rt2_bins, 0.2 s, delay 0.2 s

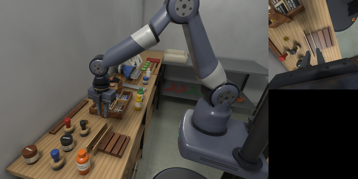R 514 168 162, 0 -1 -100, -100 2 0, 22. Base. Camera 209 639 564, 29 -84 -45, -94 -35 5

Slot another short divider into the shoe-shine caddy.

0 128 128 108 128 128 128 204 128 128 128
